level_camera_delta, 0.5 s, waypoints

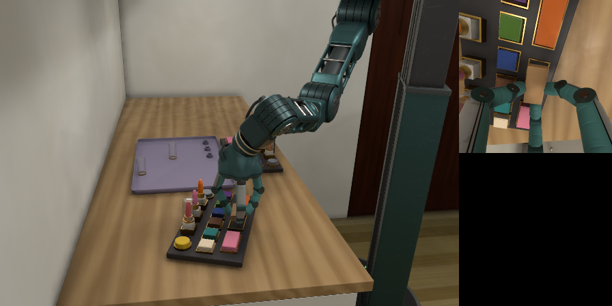R 28 456 787, 0 100 0, 89 0 -46, 28, tips 0 -24 152, 19 11 152, -18 10 151. Base. Camera 510, 1 37 93, 100 -2 0

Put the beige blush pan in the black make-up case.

R499507500500508500485t500511495i491489495m506493496 B500500500
